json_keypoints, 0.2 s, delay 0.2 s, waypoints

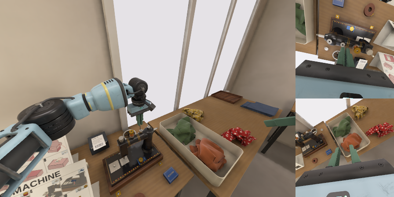R 376 -409 1249, 66 17 -73, 24 -97 -1, 30. L 536 52 1104, -1 -1 -100, -58 81 0, 3. Base. Camera 117 2 1464, 89 2 -45, 2 -100 0
{"right": {"points": [297.1, -429.6, 1336.8, 370.2, -384.9, 1249.1, 382.2, -433.0, 1248.6]}, "left": {"points": [537.3, 52.6, 1223.8, 529.5, 61.1, 1103.8, 543.1, 42.1, 1103.9]}, "base": [0.0, 0.0, 0.000]}

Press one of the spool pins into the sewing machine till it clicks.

{"right": {"points": [296.9, -430.4, 1336.9, 369.6, -385.0, 1249.4, 381.8, -433.1, 1248.6]}, "left": {"points": [541.8, 51.7, 1221.4, 535.8, 59.2, 1101.4, 547.4, 42.5, 1101.5]}, "base": [0.2, -0.2, 0.000]}
